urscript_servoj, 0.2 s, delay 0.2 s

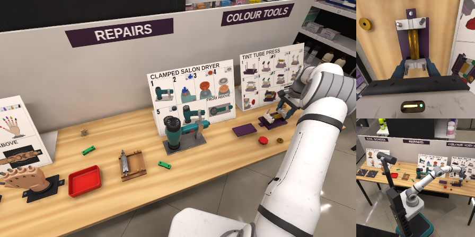R joints 17 55 63 0 63 39, 724 -203 50, 0 0 -100, 82 57 0, 53. Torso joints 479. Base. Camera 0 170 669, 65 17 -74, 25 -97 0
servoj([0.2957, 0.9537, 1.0925, -0.0018, 1.0972, 0.6741])
rq_move(133)
set_torso([0.479])
set_base([0.000, 0.000, 0.0000])

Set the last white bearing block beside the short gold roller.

servoj([0.2952, 0.9539, 1.0938, -0.0018, 1.0958, 0.6747])
rq_move(103)
